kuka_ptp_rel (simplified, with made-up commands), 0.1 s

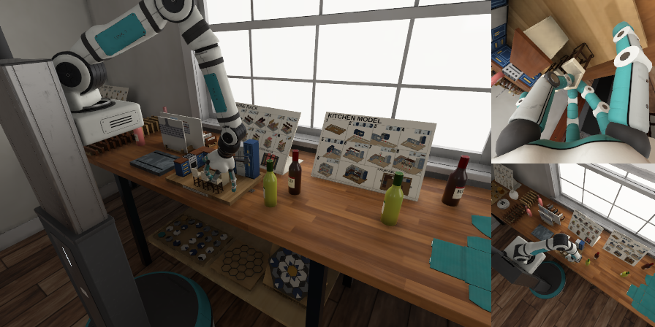R joints 52 57 111 33 41 102, 345 -219 94, 5 52 -85, -100 8 -1, 4, tips 0 -10 147, 89 -29 145, 6 7 147, -7 8 146, -89 -29 145. Torso joints 867. Base. Camera -323 -886 614, 71 54 -45, 58 -81 -6

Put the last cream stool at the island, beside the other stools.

PTP_REL {A1 -0.03, A2 0.08, A3 -0.09, A4 0.01, A5 0.01, A6 0.02}
GRIP(0.0)
SET_thumb({thumb_x 0.0, thumb_y -5.6, thumb_z 3.2})
SET_middle({middle_x 4.8, middle_y 7.4, middle_z 4.1})
SET_ring({ring_x -3.3, ring_y 3.2, ring_z 2.8})
